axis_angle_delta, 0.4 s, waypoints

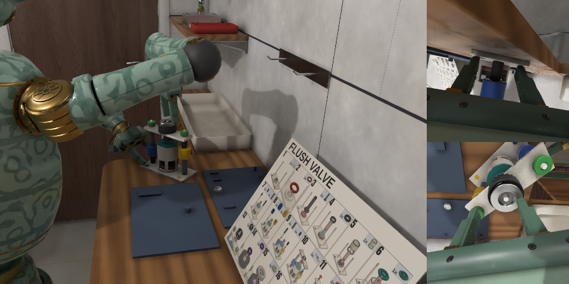R 482 -234 198, 9 -6 -99, 55 84 0, 58. L 494 -134 22, -9 -86 -51, 99 -10 0, 55. Base. Camera -426 -845 594, 82 41 -40, 46 -89 3

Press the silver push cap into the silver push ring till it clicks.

right position: -1.2 -5.6 0.2; rotation: 0.33 -0.80 -0.50 0.6; gripper: 3.8
left position: 0.0 0.0 -1.1; rotation: 0.99 -0.13 0.10 1.5
base: 0.0 0.0 0.0
